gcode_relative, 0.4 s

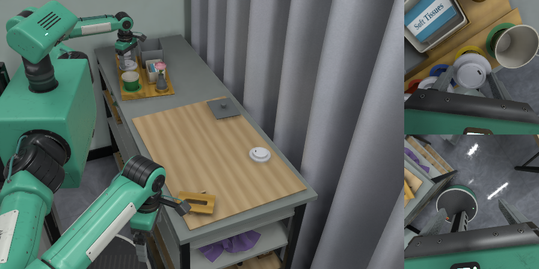R 356 -372 259, -1 0 -100, -23 -97 0, 110. L 176 764 114, 0 0 -100, -52 -86 0, 73. Base. Camera 450 -997 1080, 4 78 -63, 100 -4 1

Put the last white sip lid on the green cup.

T1 G91 G1 X0.2 Y0.3 Z0.0
T2 G91 G1 X12.0 Y-11.9 Z31.9 A0.0 B0.0 C0.0 S73.3
